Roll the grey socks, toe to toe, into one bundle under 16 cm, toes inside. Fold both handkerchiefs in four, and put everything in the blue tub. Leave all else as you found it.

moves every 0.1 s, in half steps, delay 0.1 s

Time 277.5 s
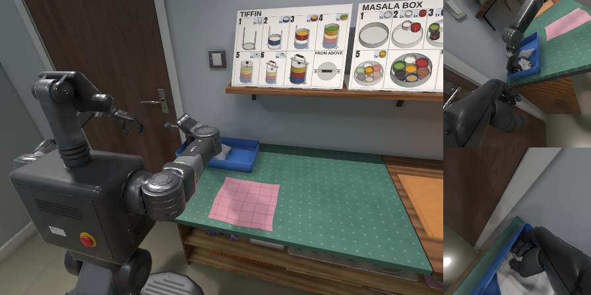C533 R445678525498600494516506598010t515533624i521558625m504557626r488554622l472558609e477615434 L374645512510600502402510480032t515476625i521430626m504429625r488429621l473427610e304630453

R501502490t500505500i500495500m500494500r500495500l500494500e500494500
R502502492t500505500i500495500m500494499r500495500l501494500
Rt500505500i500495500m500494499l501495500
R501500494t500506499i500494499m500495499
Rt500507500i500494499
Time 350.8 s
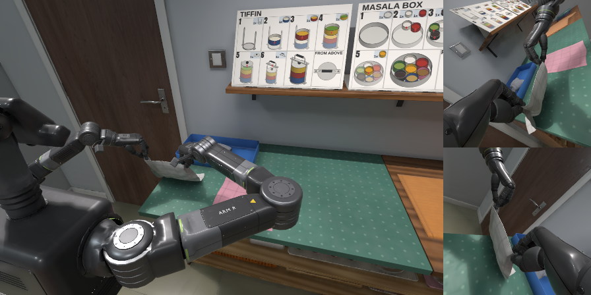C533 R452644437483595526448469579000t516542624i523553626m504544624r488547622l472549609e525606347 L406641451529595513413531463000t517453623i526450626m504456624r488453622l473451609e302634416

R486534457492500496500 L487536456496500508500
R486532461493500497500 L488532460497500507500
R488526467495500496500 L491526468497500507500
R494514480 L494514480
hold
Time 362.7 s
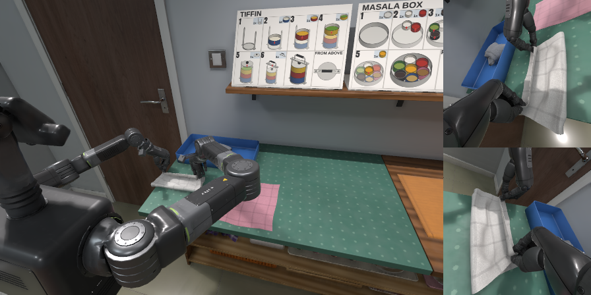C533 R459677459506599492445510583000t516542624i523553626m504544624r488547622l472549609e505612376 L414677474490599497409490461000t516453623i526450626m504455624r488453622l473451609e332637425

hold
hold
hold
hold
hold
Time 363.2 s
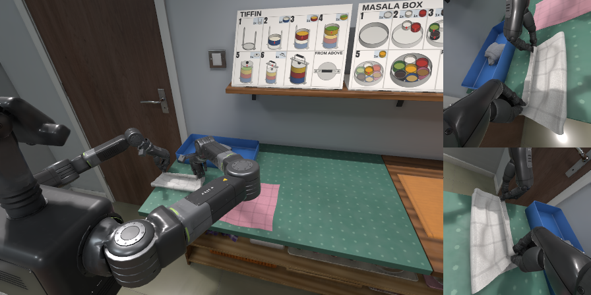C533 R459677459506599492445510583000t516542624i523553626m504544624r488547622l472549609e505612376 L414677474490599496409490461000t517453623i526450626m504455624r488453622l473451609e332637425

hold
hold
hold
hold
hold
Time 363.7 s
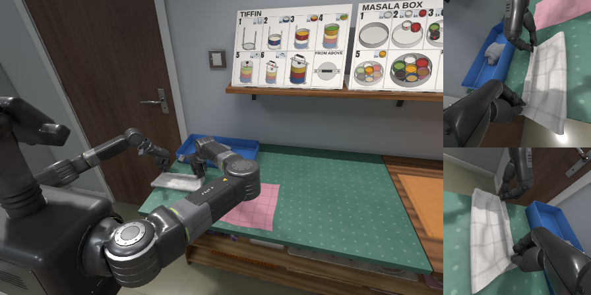C533 R459677459506599492446510583000t516542624i523553626m504544624r488547622l472549609e505612376 L414677474490599496409490461000t517453623i526450626m504456624r488453622l473451609e332637425

hold
hold
hold
hold
hold
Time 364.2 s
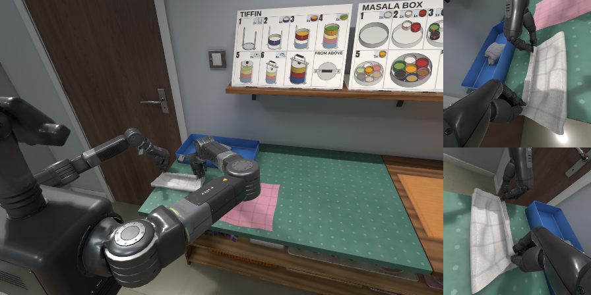C533 R459677459506599492446510583000t516542624i523553626m504544624r488547622l472549609e505612376 L414677474490599496409490461000t517453623i526450626m504456624r488453622l473451609e332637425

hold
hold
hold
hold
hold
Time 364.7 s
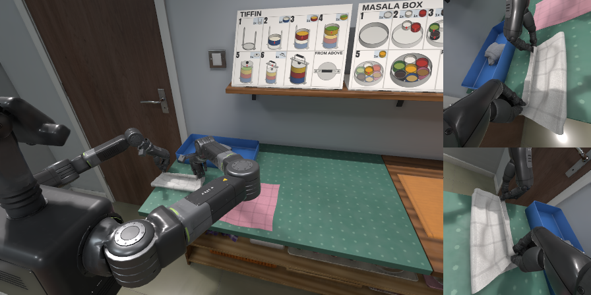C533 R459677459506599492446510583000t516542624i523553626m504544624r488547622l472549609e505612376 L414677474490599496409490461000t517452623i527450626m504456624r488453622l473451609e332637425

hold
hold
R496482483504500502500 L493482483501500497500
R492468469507500503500 L490468466503500493500
R490458459508500504500 L485460455503500491500
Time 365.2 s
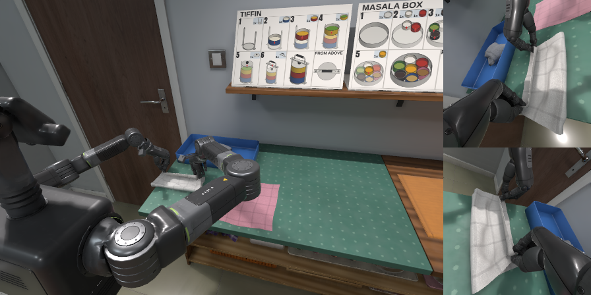C533 R458676459505600492445510583000t516542624i523553626m504544624r488547622l472549609e506612375 L413676474491599496409490461000t517452623i526449626m504455624r488453622l473451609e331637425

R487460456509500506500 L485460455505500489500
R488464457509502506500e530482466 L485464455503500491500e456498491
R488466457509502506500 L486466454503500491500
R488468453509500506500 L485466452504500488500
R486470449510500508500 L481470450504500488500
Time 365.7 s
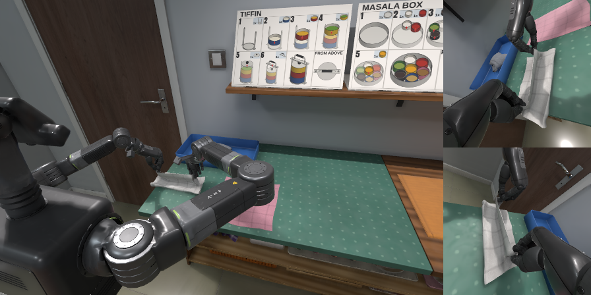C533 R456667449501600500446501584000t516542624i523553626m504544624r488547622l472549609e514608366 L410667463499600500408499460000t517453623i526450626m504455624r488453622l473451609e320637422

R485472448511500509500 L480474448504500488500
R485476445511500509500 L482478447506500487500
R485484445512500507500 L482484444506500487500
R485490445512500507500 L481488446504500488500
R484498443509500506500e518504459 L481496446502500489500
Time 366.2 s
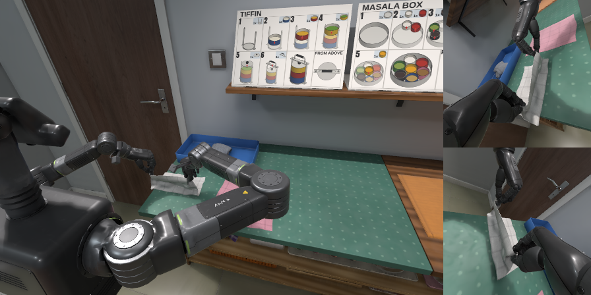C533 R452661437494599510446489584000t516542624i523553626m504544624r488547622l472549609e521608355 L407661451510599505409511460000t517453623i526450626m504455624r488453622l473451609e308639417

R485506445507498507500 L482504447503500491500
R485514452505498504500 L485512452503502493500
R490518466 L490514466
R497514499496500498500 L500510500498500504500
R509510532491500494500 L509508532495500511500
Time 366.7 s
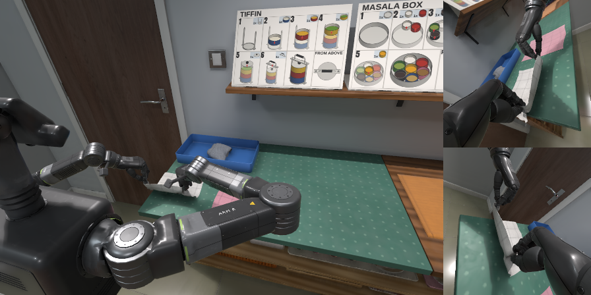C533 R449663425490598515446482582000t516542624i523553626m504544624r488547622l472549609e525610346 L403663439517598508410518461000t517453623i526450626m504456624r488453622l473451609e300641411

R514508553488500493500 L518506553493500512500
R515510555488500493500 L519510554493500512500
R513510552488500493500 L518512553495500511500
R514512546490500492500 L516514549496500512500
R514514546491500494500e475494543 L516516549498500511500
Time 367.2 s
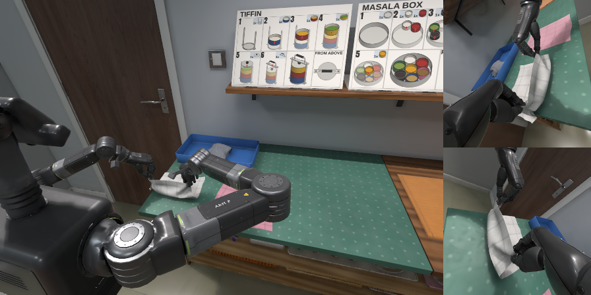C533 R451666435494600508446491584000t516542624i523553626m504544624r488547622l472549609e520609356 L406665449509600503409509460000t517453623i526450626m504456624r488453622l473451609e309640417

R514518546491500494500 L516520549497500509500
R512520547491500494500 L515522548497500509500
R510524544490500492500 L515524548496500512500
R510524544490500492500 L517524547496500512500
R510524541490500492500 L515526545496500512500
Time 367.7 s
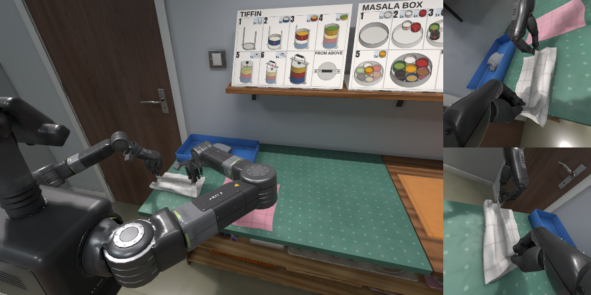C533 R455672447500600498445502584000t516542624i523553626m504544624r488547622l472549609e514609366 L410671462498600499408498461000t517453623i526450626m504455624r488453622l473451609e320639421

R510520534493500493500 L513524537497500509500
R508516526494500494500 L509518528498498508500
R503508515 L506508516
L502502506501500502500
hold
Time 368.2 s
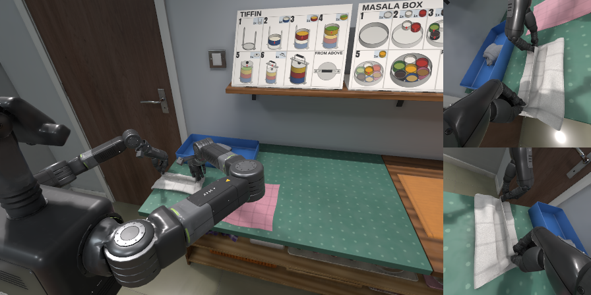C533 R458677455505599491446510583000t516542624i523553626m504544624r488547622l472549609e508611374 L413677471490599496409489460000t517452623i526450626m504456624r488453622l473451609e329638424

R501498497502502499500
hold
hold
hold
hold
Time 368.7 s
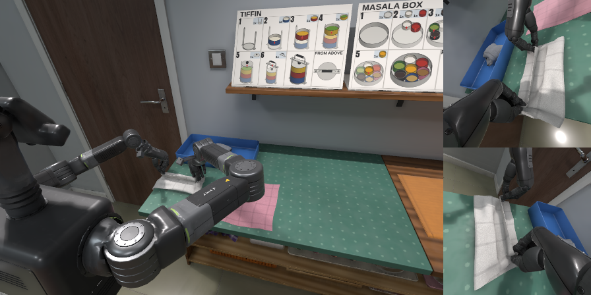C533 R458677455506599492446510584000t516542624i523553626m504544624r488547622l472549609e508611374 L413677471491599496409490461000t517452623i526450626m504455624r488453622l473451609e330638424

hold
hold
hold
hold
hold
hold
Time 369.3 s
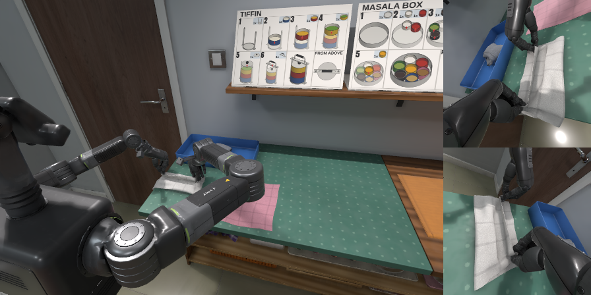C533 R458677455506599492446510584000t516542624i523553626m504544624r488547622l472549609e508611374 L413677471491599496409490461000t517452623i526449626m504456624r488453622l473451609e329638424

hold
hold
hold
hold
hold
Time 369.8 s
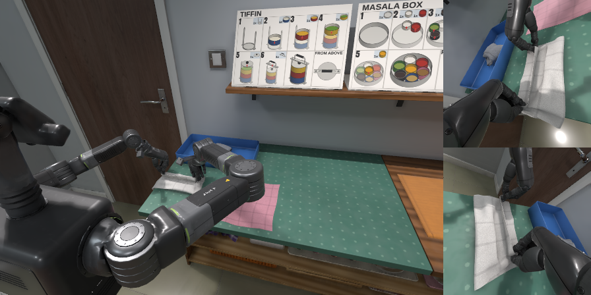C533 R458677455506599492446510584000t516542624i523553626m504544624r488547622l472549609e508611374 L413677471491599496409490461000t517452623i527449626m504456624r488453622l473451609e329638424

hold
hold
hold
hold
hold
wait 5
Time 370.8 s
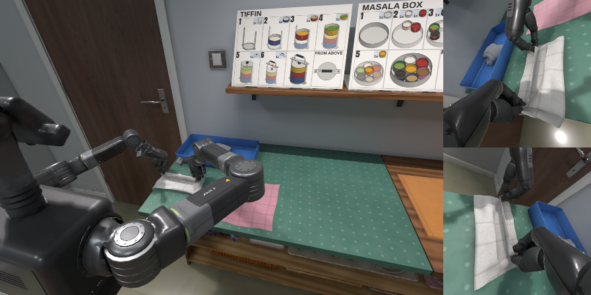C533 R458677455506599492446510584000t516542624i523553626m504544624r488547622l472549609e508611374 L413677471491599496409490461000t517452623i527449626m504456624r488453622l473451609e329638424

hold
hold
hold
hold
hold
hold
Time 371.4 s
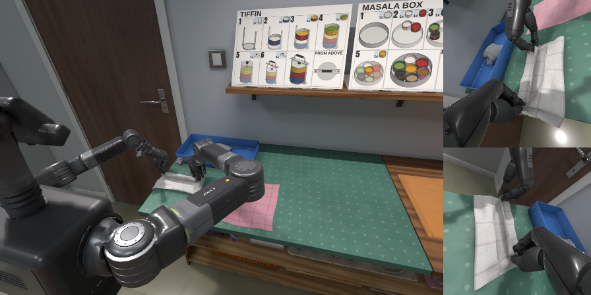C533 R458677455506599492446510584000t516542624i523553626m504544624r488547622l472549609e508611374 L413677471491599496409490461000t517452622i527449626m504456624r488453622l473451609e329638424

hold
hold
hold
hold
hold
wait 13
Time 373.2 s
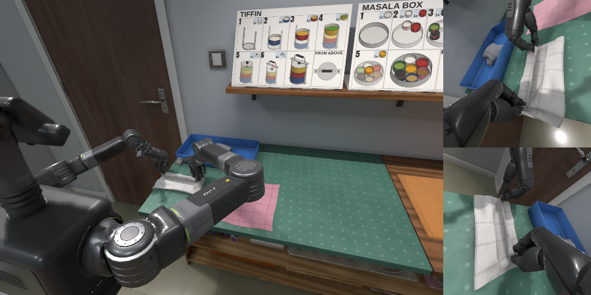C533 R458677455506599492446510584000t516542624i523553626m504544624r488547622l472549609e508611374 L413677471491599496409490461000t517452623i527449626m504456624r488453622l473451609e329638424

hold
hold
hold
hold
hold
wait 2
